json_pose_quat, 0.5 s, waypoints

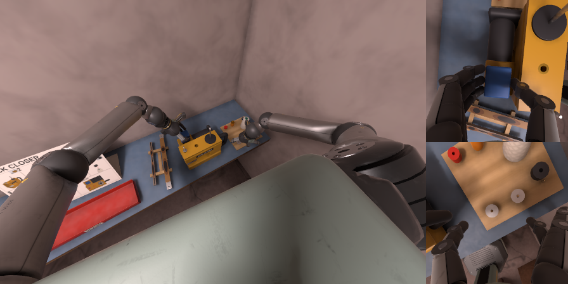R 475 -401 70, 30 -11 -95, -34 -94 0, 107, tips 0 -63 145, 23 101 130, 0 62 147, -23 102 129. L 601 -65 179, 7 -39 -92, -99 -12 -2, 44, tips 0 32 144, 23 -29 147, 0 -29 147, -23 -29 147. Base. Camera 118 -31 842, 47 -22 -85, -41 -91 0
{"right": {"position": [0.475, -0.401, 0.070], "rotation": [0.028, 0.971, -0.172, 0.161], "gripper": 0.107, "thumb": [0.000, -0.063, 0.145], "index": [0.023, 0.101, 0.130], "middle": [0.000, 0.062, 0.147], "ring": [-0.023, 0.102, 0.129]}, "left": {"position": [0.601, -0.065, 0.179], "rotation": [0.127, 0.730, -0.652, 0.159], "gripper": 0.044, "thumb": [0.000, 0.032, 0.144], "index": [0.023, -0.029, 0.147], "middle": [0.000, -0.029, 0.147], "ring": [-0.023, -0.029, 0.147]}, "base": [0.000, 0.000, 0.000]}

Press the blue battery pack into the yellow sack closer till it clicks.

{"right": {"position": [0.498, -0.395, 0.076], "gripper": 0.077, "thumb": [0.000, -0.051, 0.145], "index": [0.023, 0.103, 0.129], "middle": [0.000, 0.041, 0.147]}, "left": {"position": [0.601, -0.065, 0.185], "rotation": [0.127, 0.730, -0.652, 0.158], "gripper": 0.070, "thumb": [0.000, 0.046, 0.145], "index": [0.023, -0.042, 0.147], "middle": [0.000, -0.042, 0.147], "ring": [-0.023, -0.042, 0.147]}}
